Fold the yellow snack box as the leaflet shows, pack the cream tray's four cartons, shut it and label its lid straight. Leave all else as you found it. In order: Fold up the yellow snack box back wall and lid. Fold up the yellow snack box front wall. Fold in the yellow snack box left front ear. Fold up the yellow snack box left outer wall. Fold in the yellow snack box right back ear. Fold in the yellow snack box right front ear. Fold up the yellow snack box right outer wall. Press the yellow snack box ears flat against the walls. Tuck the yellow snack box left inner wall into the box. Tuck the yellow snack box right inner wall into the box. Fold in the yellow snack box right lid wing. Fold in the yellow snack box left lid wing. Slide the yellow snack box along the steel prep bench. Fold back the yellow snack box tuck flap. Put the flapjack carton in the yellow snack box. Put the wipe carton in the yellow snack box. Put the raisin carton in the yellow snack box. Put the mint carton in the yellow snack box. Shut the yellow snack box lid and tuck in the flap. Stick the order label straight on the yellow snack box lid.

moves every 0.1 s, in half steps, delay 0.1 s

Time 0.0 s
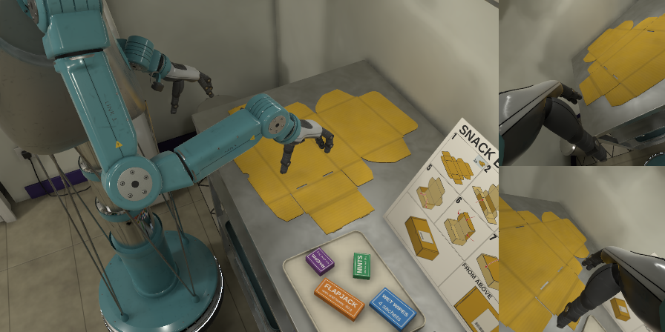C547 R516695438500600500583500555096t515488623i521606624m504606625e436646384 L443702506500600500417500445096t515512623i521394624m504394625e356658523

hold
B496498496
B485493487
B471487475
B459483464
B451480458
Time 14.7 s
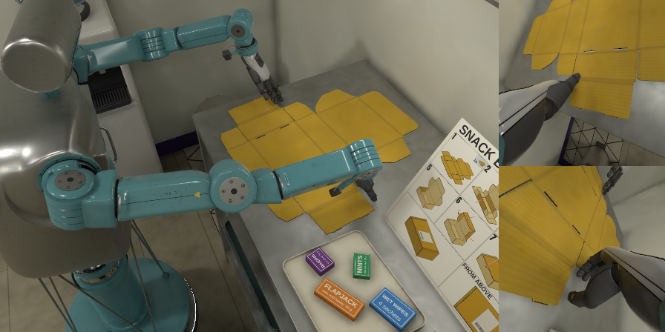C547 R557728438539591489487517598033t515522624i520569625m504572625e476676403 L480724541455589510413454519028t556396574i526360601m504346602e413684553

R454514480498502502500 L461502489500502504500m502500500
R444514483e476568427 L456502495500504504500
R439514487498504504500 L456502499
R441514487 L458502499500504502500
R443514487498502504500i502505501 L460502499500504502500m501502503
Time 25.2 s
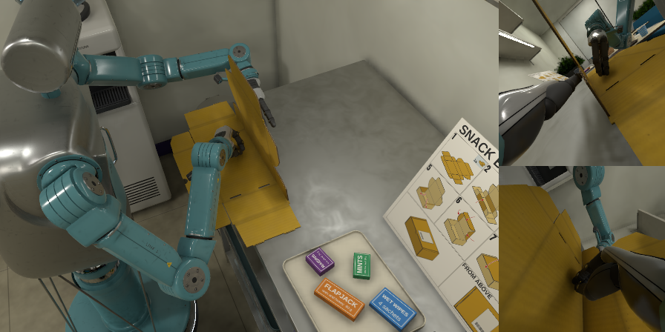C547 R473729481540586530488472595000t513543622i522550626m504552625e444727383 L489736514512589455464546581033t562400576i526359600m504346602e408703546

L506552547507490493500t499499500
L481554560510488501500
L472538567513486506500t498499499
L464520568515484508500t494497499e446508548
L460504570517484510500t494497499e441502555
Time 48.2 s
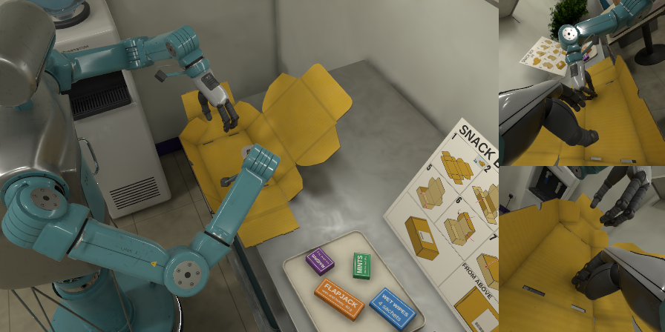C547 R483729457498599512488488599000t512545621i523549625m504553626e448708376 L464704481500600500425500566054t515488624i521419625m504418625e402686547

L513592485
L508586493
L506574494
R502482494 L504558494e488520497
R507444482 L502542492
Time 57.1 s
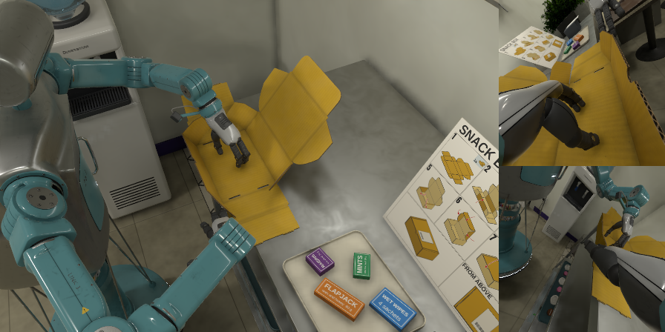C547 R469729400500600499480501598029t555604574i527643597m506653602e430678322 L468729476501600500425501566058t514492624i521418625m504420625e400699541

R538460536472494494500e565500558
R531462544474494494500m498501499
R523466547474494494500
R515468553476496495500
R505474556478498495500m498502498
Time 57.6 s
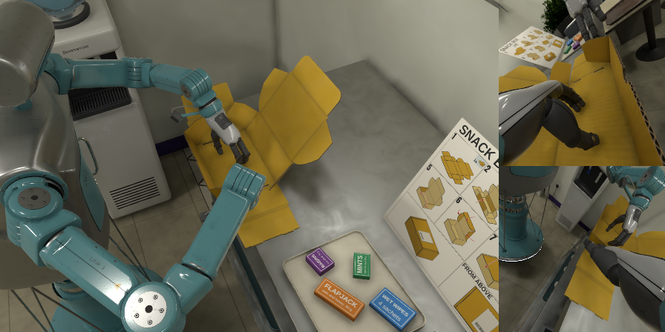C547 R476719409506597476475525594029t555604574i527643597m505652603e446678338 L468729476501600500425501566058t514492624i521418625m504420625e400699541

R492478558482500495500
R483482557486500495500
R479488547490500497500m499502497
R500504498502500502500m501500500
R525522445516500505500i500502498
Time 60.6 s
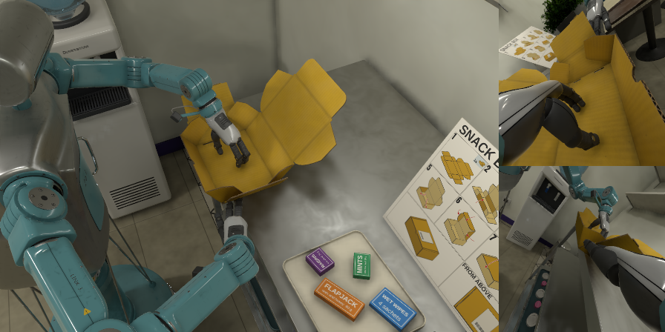C547 R474733408499597526497474597027t555604574i527642599m504651605e429680322 L468729476501600500425501566058t514492624i521418625m504420625e400699541

R529470546488482499500i499502497
R518484533492490500500m500503497
R505500510498498500500i501500500m500503497
R483520477506510500500m500504497
R469534456512520501500i500499501m500504496
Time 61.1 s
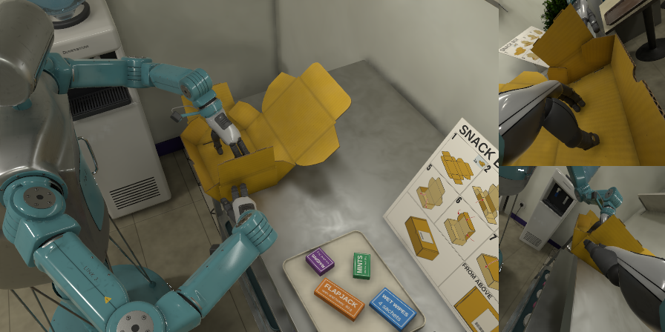C547 R478728415498598520488480597029t555604574i527644596m504652603e438682331 L468729476501600500425501566058t514492624i521418625m504420625e400699541

R476528464510516501500m501504496
R491512485m501504495
hold
Rm502503496
hold
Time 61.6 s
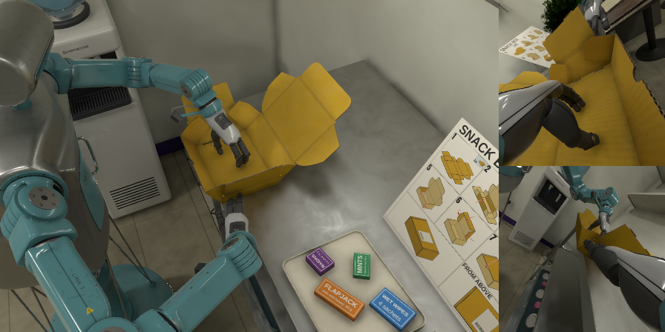C547 R474733409499597525497475597030t555604574i526643597m503655600e430680323 L468729476500600500425501566058t514492624i521418625m504420625e400699541

R487506491502502500500
R458518469504508500500m502502497
R435514452504510500500
R427492447
R448460459m501500500
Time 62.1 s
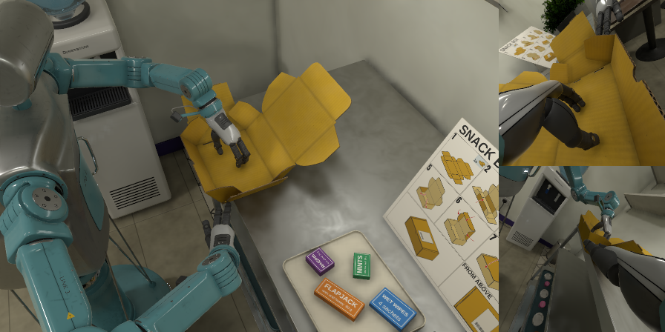C547 R464734402501596527502473596031t555604574i526643597m505657598e422675317 L468729476501600500425501566058t514492624i521418625m504420625e400699541

R483426475m500497503
R523412487498494502500m499496505
R554416497496490502500
R576428503496488502500
R586434505494486502500
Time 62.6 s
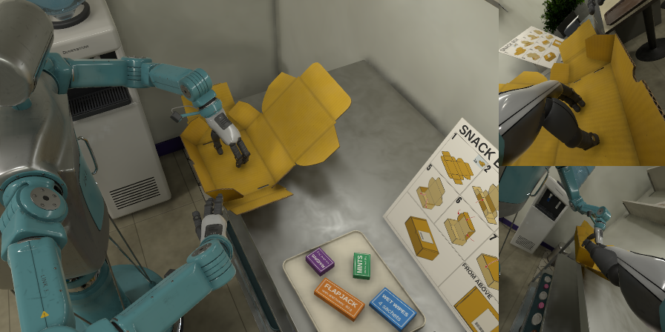C547 R466715397500597526497474597029t555604574i526643597m505654602e416666313 L468729476501600500425501566058t514492624i521418625m504420625e400699541

R590440507494484502500e587538555
R592442508492484500500e590526566
R574454506494488500500e573510559
R538478504496494500500e536504532
hold
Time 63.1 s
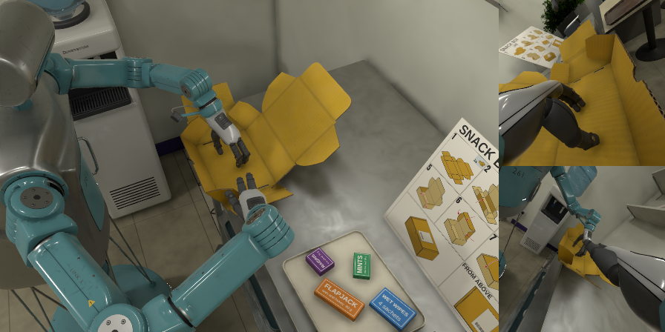C547 R486700398496598521485478596029t555604574i526643597m504653602e436675327 L468729476500600500425501566058t514492624i521418625m504420625e400699541

hold
hold
Rt501500500
Rt514491503i499499502m500499501
Rt529464517i498494506m500497502
Rt523430533i496491508m500486506
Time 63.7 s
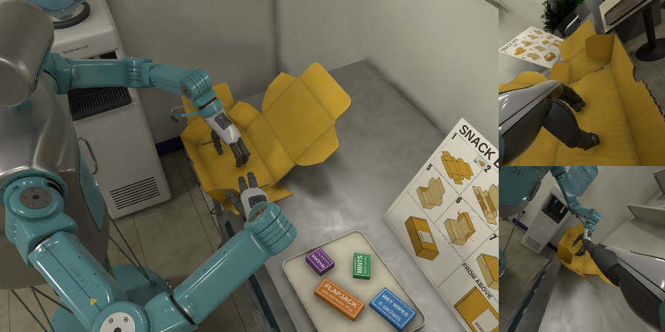C547 R486700398497598520485479597033t562600576i526643597m504653603e438675328 L468729476501600500425501566058t514492624i521418625m504420625e400699541

Rt490403538i496489508m500481505
Rt445396522i497492505m500482502
Rt435424504
Rt455458492
Rt478482490
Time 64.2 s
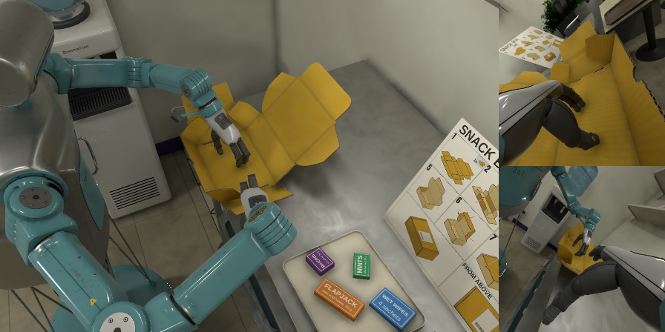C547 R486700398497598520485479597096t528475615i522630607m505630608e437675328 L468729476501600500425501566058t514492624i521418625m504420625e400699541

Rt494492493
Rt499496495
R505502510503506510500t498498498
R507500524505514522500
R506500532506520530500
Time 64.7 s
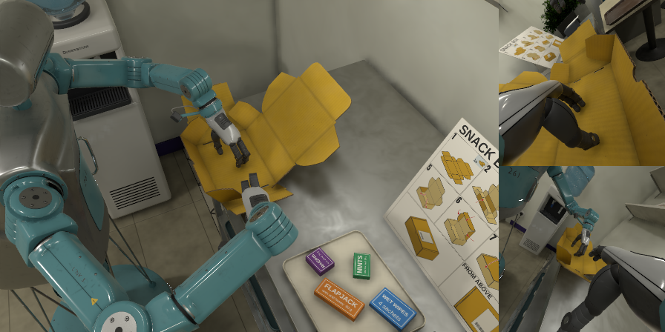C547 R486700399493597522489477597096t516464607i521630607m505630608e438675328 L468729476501600500425501566058t514492624i521418625m504420625e400699541

R506498534506520532500
R508500535506520532500
R508500535508520533500
R506500534508522533500
R506502534508522533500
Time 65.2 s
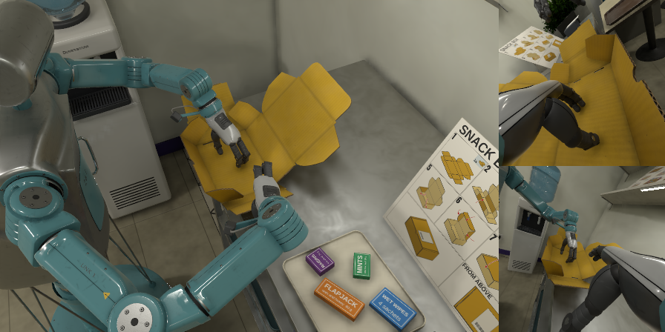C547 R486699408470590531514472595096t515463607i521630607m505630608e442678333 L468729476501600500425501566058t514492624i521418625m504420625e400699541

R506502532506520532500
R506502532506520532500
R506500534508520531500
R506502534508520531500
R504502532506520532500
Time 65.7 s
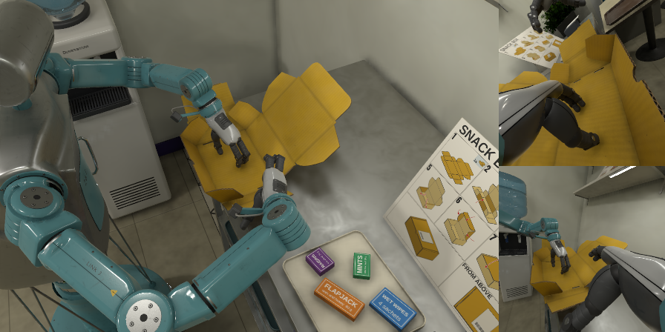C547 R486698418452576544539474588096t515463607i521630607m505630608e444680336 L468729476501600500425501566058t514492624i521418625m504420625e400699541

R504502532506522532500
R504502534506522532500e500504500
R504502534508520533500e498504500
R506504532508520531500
R508506533508522531500
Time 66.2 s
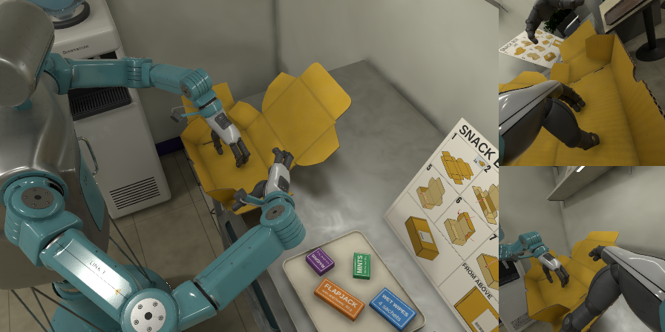C547 R486697427442557558561484577096t515463607i521630607m505630608e444682337 L468729476500600500425501566058t514492624i521418625m504420625e400699541

R508510533506522532500
R510512533506520532500
R512516535508520533500
R514522535508520533500
R518528533506522532500
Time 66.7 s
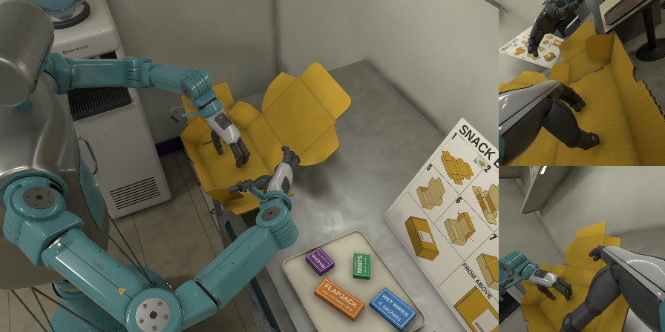C547 R488699436440536572577501564096t515463607i521630607m505630608e444686339 L468729476501600500425501566058t514492624i521418625m504420625e400699541

R522532533506522532500
R516536529506518526500
R511538521505514520500
R503538510501508512500
R496536502
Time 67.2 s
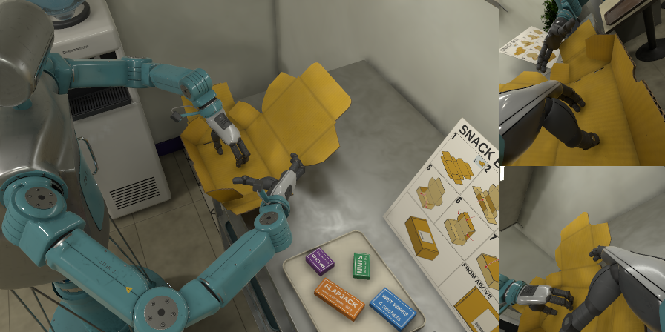C547 R491707444446518582584517552096t515463607i521630607m505630608e444691342 L468729476501600500425501566058t514492624i521418625m504420625e400699541

R484522499502504500500
R474506498502508496500e480496471
R466498498502510494500m499499501e478490465
R464500498502508496500e476492466
R464504496504506496500m498498502e476498472
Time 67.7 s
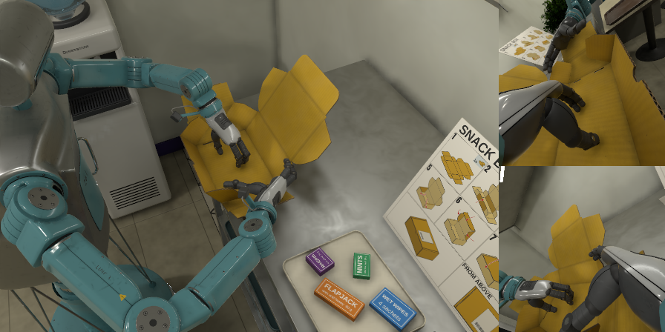C547 R485709443451518586587514547096t515463607i521630607m505631607e440692338 L468729476500600500425501566058t514492624i521418625m504420625e400699541

R462506500504506496500e476502474
R460512502504506494500m498499501
R460518504506506494500
R460522504508508494500
R460524506508508494500 Lt504491500i499499500
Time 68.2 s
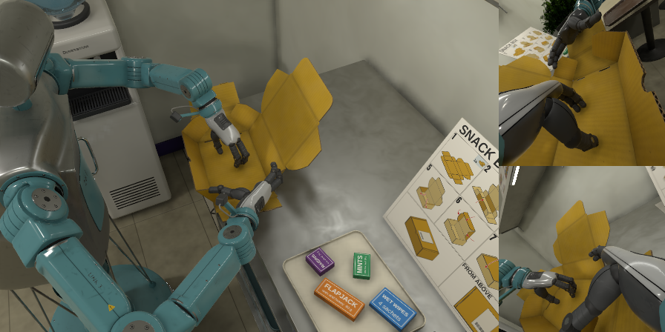C547 R477710441455520587589507544096t515463607i521630607m505631608e435692331 L467729475500600500425501567057t511493624i522422625m504421625e400699541

R465528512513508489500 Lt505492501
R473532514517508483500 Lt505493501i499496501m500498501
R483534521519510477500m495497502
R490532529520514475500 Lt507493501
R502526534519514481500
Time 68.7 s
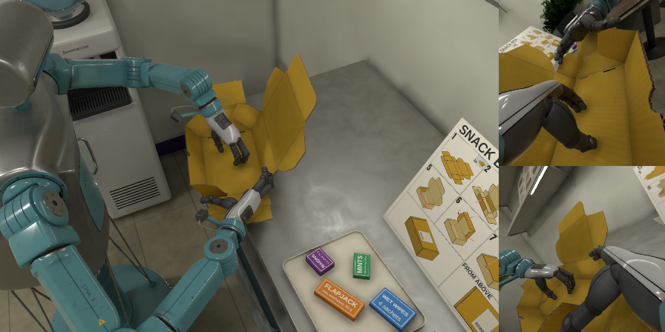C547 R472715440464521591591487539096t515463607i521630607m505632608e426701329 L468729476501600500425500566054t508494624i521427624m504422624e400699541

R512516527515510489500m495497502 Li500492501
R510512527514504495500m497497501 Lt507494501
R506508528514502499500 Li501492501
Rm500499500 Lt507493501
Lt506491500i501495501
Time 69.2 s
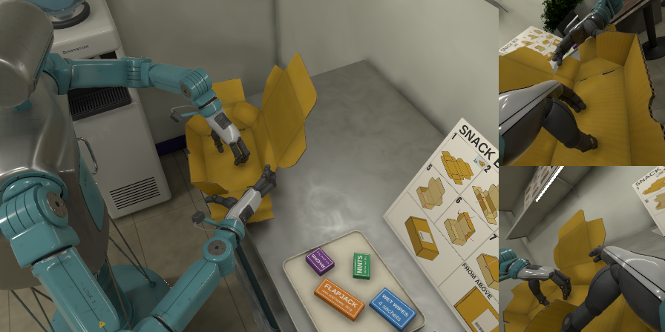C547 R474717442472522594592478533096t515463607i521630607m502628609e422709333 L468729476501600501425500566056t509494624i520425624m504421625e400699541

Rm501501499 Lt506488500i501497501m500499500
R499506520 Lt506487500i500498501
R502492508508498500500m501501499
R506476496504498502500m501501500 Lt506490501i501496501
R515464487499496510500 Lt505491501m500499501
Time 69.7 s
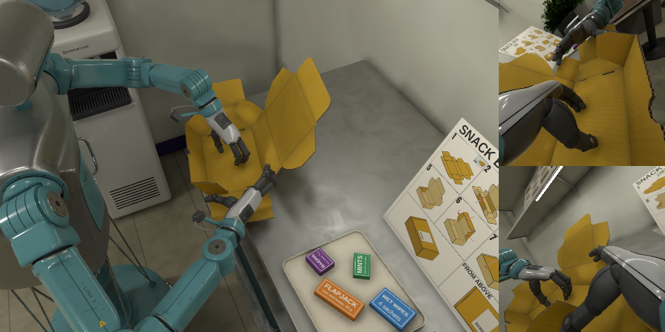C547 R474715442471522593592478534096t515463607i521630607m503629608e423708333 L468729476501600500425501566055t510493624i520425625m504421624e400699541

R523462483495490518500m501501500 Lt505492501i501495501m500499501
R529466484493486524500 L498530496500496502500t505493500
R531470484492484526500 L500530494500490502500t505494500m500498500
R531474484490482527500 L503530490500486502500
R531474484490482527500 L505530488500484502500i500493501
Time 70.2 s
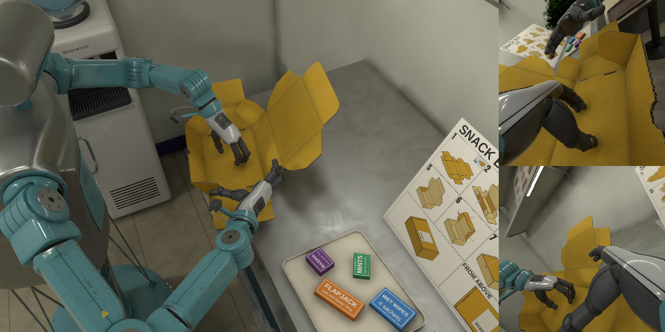C547 R479706437457521588590497544096t515463607i521630607m504630608e431695330 L468729476501600500422501563054t510493624i521427624m504421625e400699541

R529474486490484527500 L505530488500482502500m500498501
R527478488490486525500 L505530490500482502500t505494501
R518488493493492516500 L505530490500484502500
R508496496498496506500 L505530490500484502500t506494501
R504502500 L505530490500486502500
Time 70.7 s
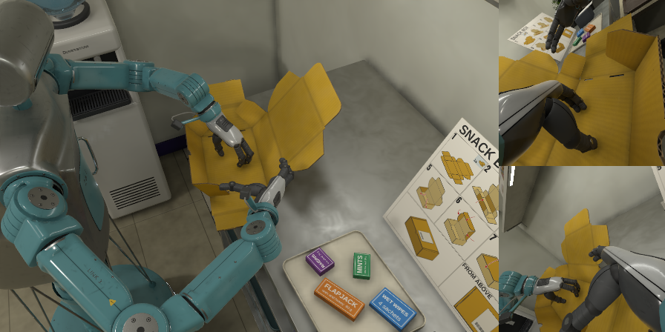C547 R484700434444518581582518554096t515463607i521630607m504630608e438688333 L470729474501600500414501551055t508495624i521428624m504422625e402700538

L502530492500490502500
R504504500 L502530494
hold
Lt507491501
hold
Lt507490501i500492501
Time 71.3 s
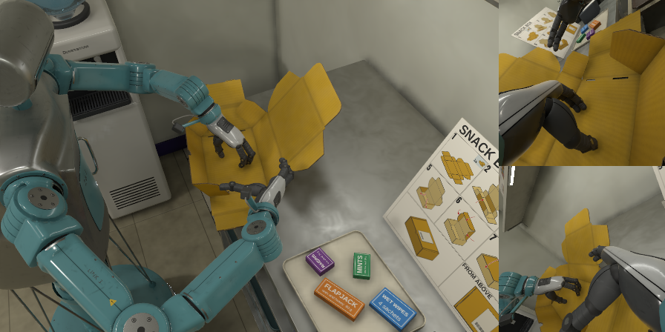C547 R484700434443518580582518554096t515463607i521630607m504630608e438688333 L470729473501600501412501547056t509495624i521428624m504421625e403701536

Lt507489501i500493501m500498501
R506504500 L500530498498496504500 B500502498
R508504500 L500530496 B500504496
R508502500500498500500 L500530496500496502500 B499506494
R510502501500496500500 L500530496500496502500 B499507493
R512502501500496500500 L500530496500496502500 B499509492
R514502501500496500500 L502530496498494502500 B500511490
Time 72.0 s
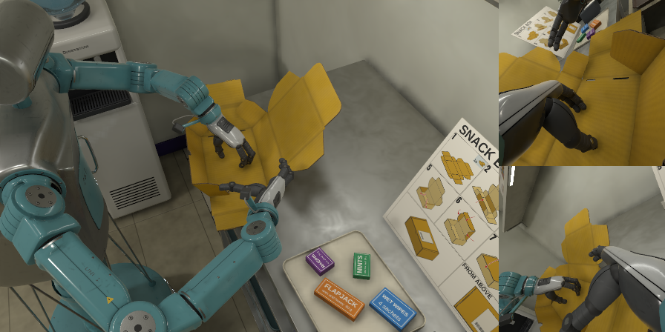C547 R484700434443518581582518554096t515463607i521630607m504630608e437689335 L470729473501600501411500546055t509494624i521427624m504421625e404701537

R512502500500496500500 L502530496500494502500t506489500i500494501 B499512488
R514502500500494500500 L502530496500494502500 B499513487
R516502500500494502500 L502530494500492502500 B499514487
R516502502500494502500 L502530494498492502500 B499515486
R516504502500494500500 L504530496498492502500t506492501i501494501 B499516485
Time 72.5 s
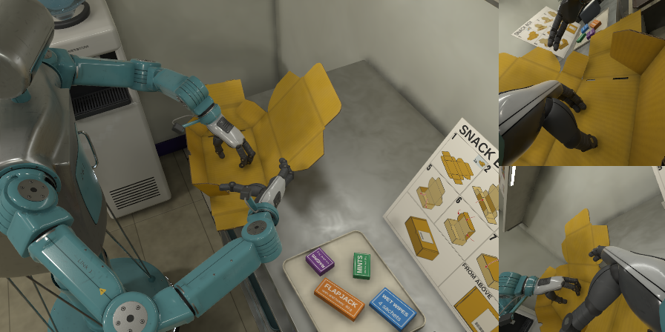C547 R484700434443518580582518554096t515463607i521630607m504630608e433690341 L470729473501600501411501546054t509493624i520427624m504421625e406701539

R518502500500494500500 L504530496500492502500t506493501i501493501 B499516484
R518502502500494500500 L504530496500494502500 B499516484
R516504499500494500500 L502530496500494502500t506494501m500497501 B499516485
R516504499500494500500 L502530496500492502500 B499515485
R516502501500494500500 L502530496500492502500i500493501 B499515485
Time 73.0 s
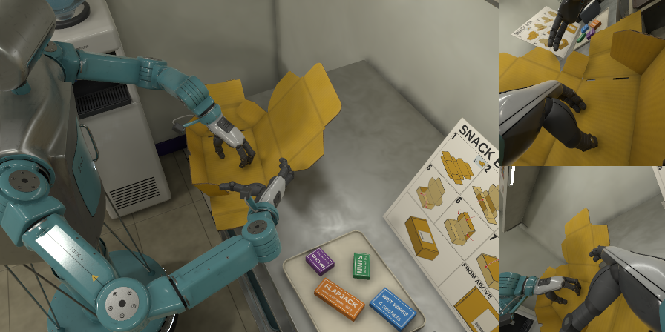C547 R484700434444518581582518554096t515463607i521630607m504630608e428690349 L470729473501600500411500546054t510493624i521426625m504421625e410701542

R516502501500494500500 L504530496498494502500 B499514486
R516502501500494500500 L502530496498494502500 B499513487
R514504501500494502500 L502530496500494502500 B499512488
R512504499500496502500 L502530496500494502500 B499511490
R512502501500496500500 L502530496 B499510491
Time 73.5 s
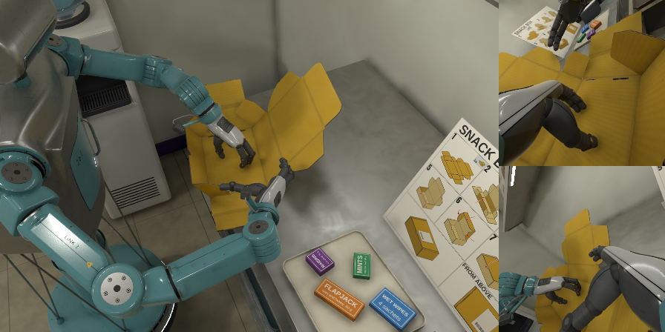C547 R484700434443518580582518554096t515463607i521630607m504630608e425691356 L470729472501600500411500546055t510493624i521425625m504421625e413702544

R510502499 L502530496500496502500 B500508492
R508504499500498500500 L500532496500496502500t505495500 B500506494
R508504499 B500504496
L500530498500498502500 B499502498
hold
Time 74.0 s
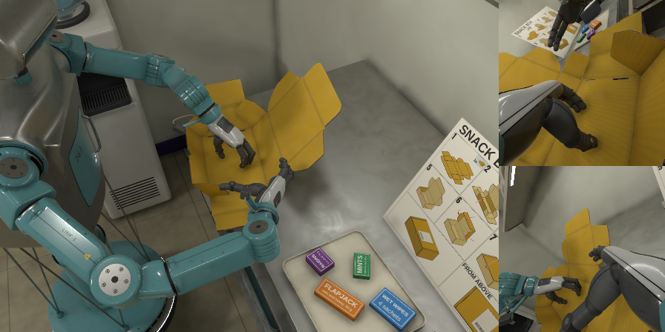C547 R484700434444518581582517554096t515463607i521630607m504630608e423690360 L470729472501600500411501546055t510493624i521426625m504421625e415702545

hold
hold
R502508512500512500500 L504508499500500500500
R497514523500524500500 L504516499
R492522529500528500500 L502522500
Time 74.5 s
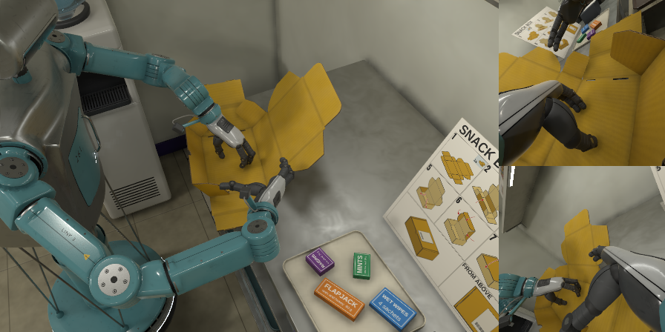C547 R484701435446518582584518551096t515463607i521630607m504630608e422691359 L470729472501600500411501546054t511492624i521424625m504421625e415702545

R492526529500524500500 L498528500
R495534519500514502500 L500530500
R495534507 Lm500499500
R496532501 L498530502
R494526501500502500500 L498530502
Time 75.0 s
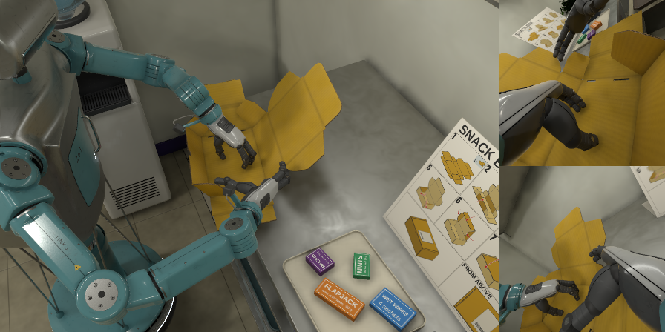C547 R482707441460518590591518537096t515463607i521630607m504630608e416694355 L471729472501600500411501546056t512492624i521421625m504420625e415702545

R484512504500506498500
R473500508500510498500
R467498511502514498500
R465500513502514498500m499498501
R463504513501514496500
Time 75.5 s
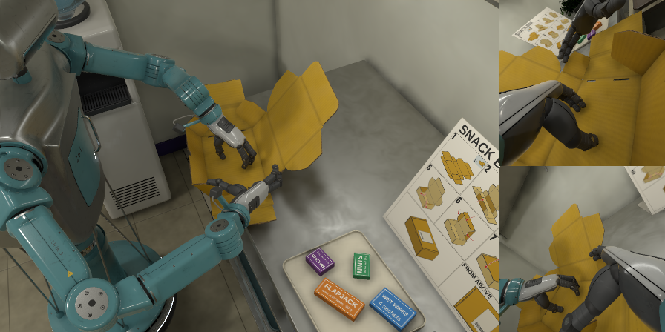C547 R477709443467518593594516530096t515463607i521630607m505632608e410695350 L471729472501600500411501546057t512492624i521421625m504420625e415702545

R463508513501514496500m498498501
R465514511503512495500m497498501
R465518509503510494500
R467520509503508494500m496498501
R469520508501506496500m495498501
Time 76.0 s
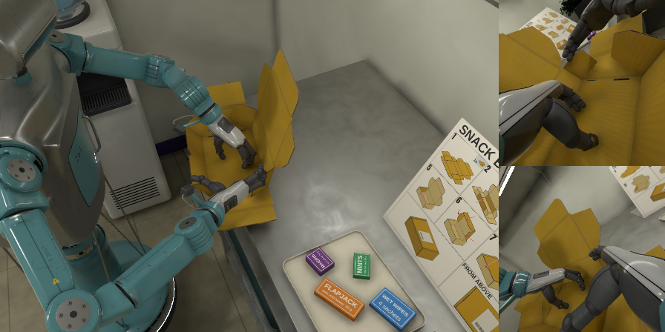C547 R468710446480518596598508519096t515463607i521630607m507631608e403694345 L471729472501600500411501546057t512492624i521421625m504420625e415702545

R480516505502504500500
Rm494498501
R502508500501500504500
hold
Rm494498501
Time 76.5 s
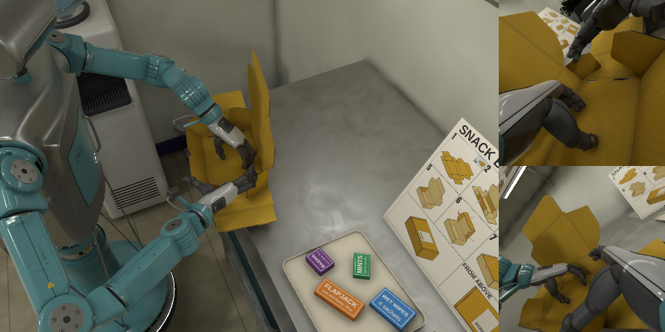C547 R463712447485518597599504515096t515463607i521630607m505630608e400695343 L471729472501600500411501546057t512492624i521421625m504419625e415702545

R502512502502498498500
R503522504504500483500
R503530504506502473500
R508532501506502471500e454592547
R516526500505502475500m496499501e468574547
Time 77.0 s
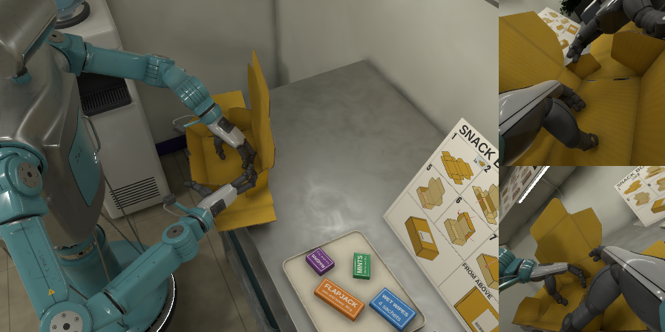C547 R463715448488517598598488514096t515463607i521630607m504630608e394706347 L471729472501600500411501546057t512492624i521421625m504419625e415702545

R523516503504502483500t499501500e489548538
R521508503503500494500t500501500
Rt499500500
Rt501500500m497499501
hold
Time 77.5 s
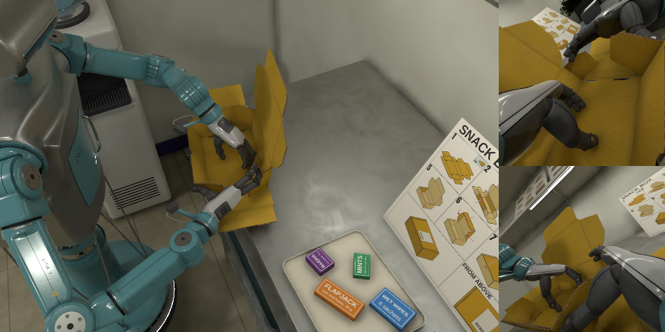C547 R466717448491517598596475513096t515463606i521630607m503631608e391717355 L471729472501600500411501546057t512492624i521421625m504419625e415702545

Rm498499501
Rm501500500
Rt500502502i500497503m501498501
Rt501508507i500491509m501494505
Rt495517513i500484513m499484512
Rt500520514i500477514m499482514
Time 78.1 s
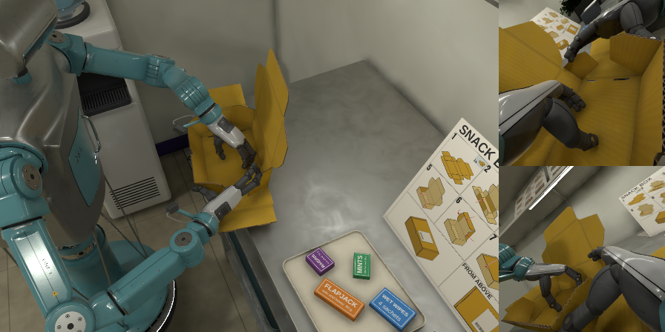C547 R466717448491517598596476513096t515466609i521625612m506629610e391717355 L471729472501600500411501546057t512492624i521421625m504419625e415702545

R505506503t499517511i500486509m498477513
Rt502513507i500492504m498485508
Rt500511505i500495502m497489505
Rt502510504i500498501m497494503
Rt503509503i500499501m496495502
